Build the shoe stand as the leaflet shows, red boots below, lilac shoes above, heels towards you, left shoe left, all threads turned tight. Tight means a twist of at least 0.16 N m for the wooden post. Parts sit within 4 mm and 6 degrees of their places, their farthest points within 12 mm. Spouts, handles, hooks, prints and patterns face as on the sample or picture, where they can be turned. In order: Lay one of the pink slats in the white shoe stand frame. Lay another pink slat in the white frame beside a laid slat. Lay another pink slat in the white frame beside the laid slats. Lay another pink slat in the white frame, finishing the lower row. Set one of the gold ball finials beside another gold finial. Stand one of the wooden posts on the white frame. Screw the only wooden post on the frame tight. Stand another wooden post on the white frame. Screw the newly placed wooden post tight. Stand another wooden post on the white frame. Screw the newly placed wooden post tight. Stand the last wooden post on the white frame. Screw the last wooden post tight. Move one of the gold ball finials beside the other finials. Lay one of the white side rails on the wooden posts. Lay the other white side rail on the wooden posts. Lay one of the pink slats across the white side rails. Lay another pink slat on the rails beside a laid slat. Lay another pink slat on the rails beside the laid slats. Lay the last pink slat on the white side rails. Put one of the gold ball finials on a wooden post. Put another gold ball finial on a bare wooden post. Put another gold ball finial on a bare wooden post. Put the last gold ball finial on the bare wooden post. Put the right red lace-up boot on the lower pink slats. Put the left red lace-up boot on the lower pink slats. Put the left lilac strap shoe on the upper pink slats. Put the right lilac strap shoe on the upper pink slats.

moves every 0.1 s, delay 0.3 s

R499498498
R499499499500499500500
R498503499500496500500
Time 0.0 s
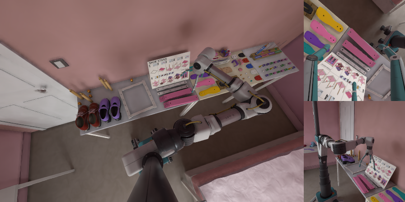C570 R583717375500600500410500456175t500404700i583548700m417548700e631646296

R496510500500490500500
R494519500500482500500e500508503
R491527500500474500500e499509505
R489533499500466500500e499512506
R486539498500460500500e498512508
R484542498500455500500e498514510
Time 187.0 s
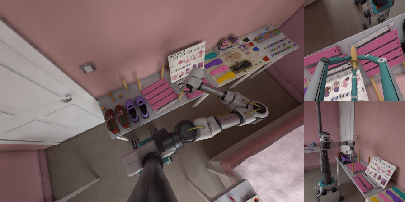C569 R569739363496600508415492553021t500483698i515508698m485508699e634655290

R499499499497569506500t500509498i484493495m517488492
R499500499497569506500
R499500499497569506500
R499500499497569506500
R499499499497569505500
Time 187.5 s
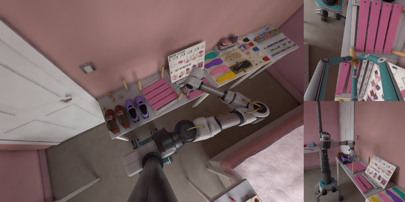C569 R569739363495600508507493600021t500483699i515508698m486508699e634654290

R499499498497569505500
R499500498497569505500
R499500499498569506500
R499499499498570506500t500511497i482494494m515489494
R499499499497566505500
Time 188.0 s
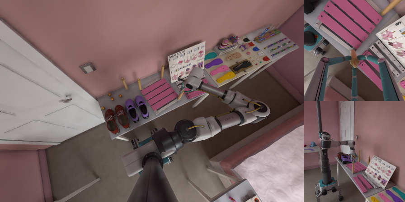C569 R569739363496600507586500551021t500483699i516508699m486508698e634653290

R499499499498548504500
Re501518497
Re501518496
R499499499500503500500
hold
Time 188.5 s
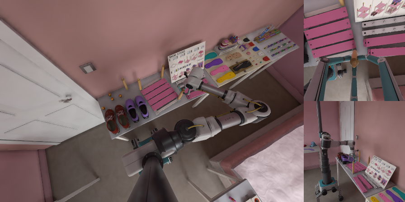C569 R569739363495600508596506474021t500483699i515508698m486508698e634652290

hold
hold
Re501506496
hold
hold
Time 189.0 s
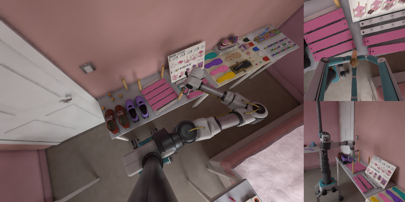C569 R569739363496600508596506472021t500482699i515508698m486507698e634657290

hold
hold
R498494500496498498500t500506498i491497497m508494497
R498489502492496495500t500501500i500500501m500500501
R497489502493493495500t500499500i501501500m499501500
R498491501496490497500t500498500i501500500m499501500
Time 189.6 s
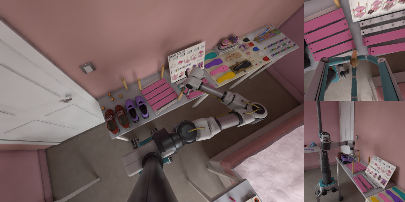C569 R569739363496600507596506472021t500482699i515508699m486507698e634657291

R499495499498481499500t500498500i502501499m500500499
R500497498499470499500t500497500i502501500m499500499
R499498498500453500500t500493500i506504500m494504500
R499499499500439500500
R499499498500429500500
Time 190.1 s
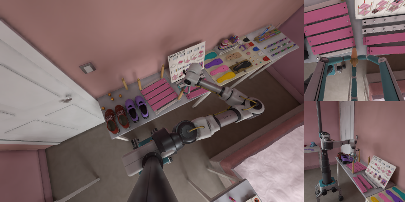C569 R569736363500600500600500492027t500479699i518509699m483509699e632656297

R500499498500425500500
R499499499500423500500i501501500
R499499499500423500500
R499498499500423500500
R499498499500423500500
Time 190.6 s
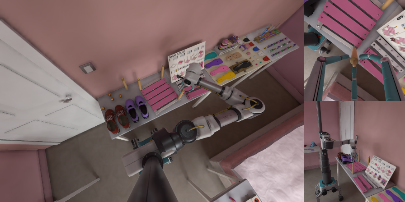C570 R569736363500600500564500576040t500473699i523513699m477513699e632655296

R499498499500423500500
R500499499500423500500m499501500
R500499498500423500500
R500499498500423500500
R499499498500423500500
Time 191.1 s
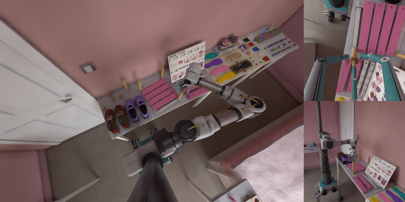C569 R569736363500600500462500593041t500473699i524513699m477513699e632654297

R499498499500423500500
R499498499500423500500
R499499499500423500500
R499499498500423500500
R499499498500423500500
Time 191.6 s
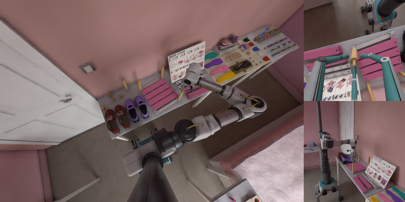C569 R569736363500600500400500510041t500473699i524513699m476514699e632652297

R500498498501423500500
R500498499501423500500
R500499499500423500500
R499499499500426500500
R499499499500447500500
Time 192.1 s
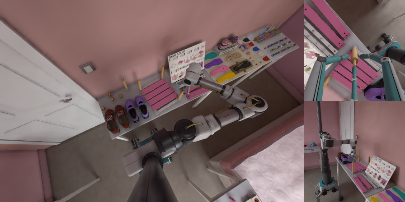C570 R569736363500600500436500423041t500473699i524513699m476514699e632651297

R499498498500470500500
hold
hold
hold
hold
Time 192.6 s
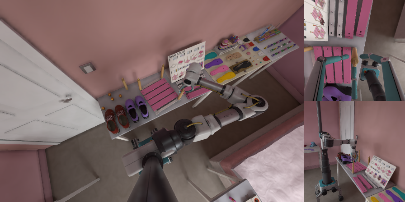C569 R569736363500600500509500400041t500473699i524513699m476514699e631650297

R500499499500501500500t500505500i496498500m504498500
R500499499500503500500t500511500i491495500m509495500
R500499499500505500500t500511500i491495500m510495500
R499499499501508500500t500502500i498499500m503498500
R499499499501517500500t500505498i493496498m507496498
R499499498500528500500t500511496i486492495m513492495
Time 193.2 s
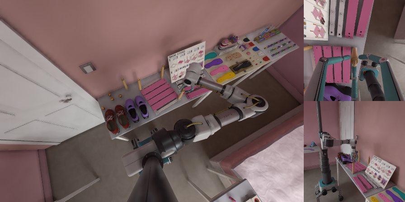C569 R569736363500600500509500400027t500481699i518510699m482510699e631650297

R500499498500544500500t500513496i484491494m515490494
R499499499500557500500i484492494
R499498499500565500500
R499498499500569500500t500511496e500502500
R499498499500571500500
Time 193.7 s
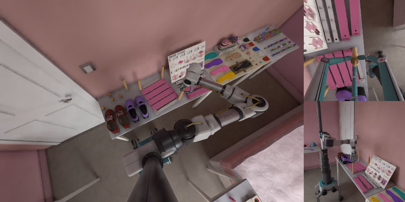C570 R569737363500600500465500406021t500483699i516508699m485509699e631650297

R499498498500572500500
R499499498500572500500
R499498498500571500500
R499498499500571500500e502502497
R499498499500571500500
